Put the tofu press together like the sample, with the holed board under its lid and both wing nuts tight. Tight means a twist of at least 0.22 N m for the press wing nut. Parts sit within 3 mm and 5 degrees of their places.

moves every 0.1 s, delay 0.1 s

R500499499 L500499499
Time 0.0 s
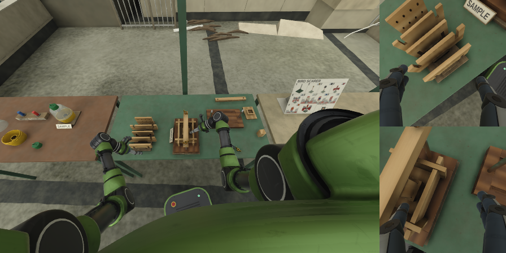C559 R519715373481591537589500546126t500425646i512574647m488574647e548654275 L402715340514587547573523436126t500575645i512426647m488426647e427652252 E483559

E510502
E532505
E556509
E566510
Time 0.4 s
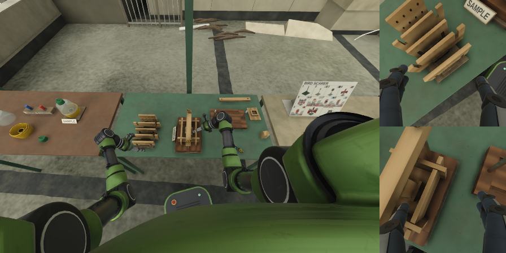C560 R528715372483591538592500539126t500425646i512574647m488574647e550654271 L409714346517587546568523431126t500575645i512426647m488426647e429652257 E487560

E554508
hold
hold
hold
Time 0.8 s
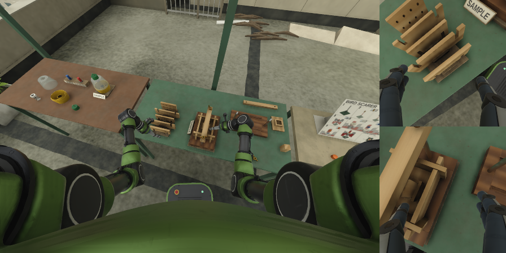C562 R557714363492591541598500519126t500425646i512574647m488574647e557654260 L435714363526587541552523418126t500575645i512426647m488426647e435651272 E500562

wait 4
Lt500503499i500497499m500497499
Lt500511494i500489494m500489494
Lt500520487i500479488m500479488
Lt500524483i500476484m500476484
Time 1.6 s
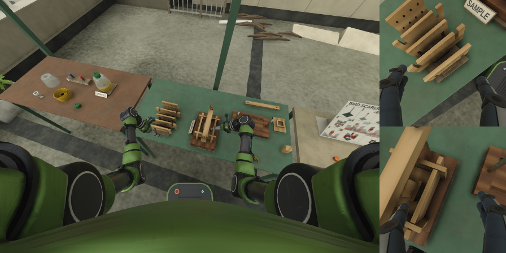C562 R558714362492591541598500518126t500425646i512574647m488574647e557654259 L436714364527587541551523417126t500578644i512423645m488423645e436651273 E500562

Lt500519486i500481486m500481486
Li500489491m500489491
hold
hold
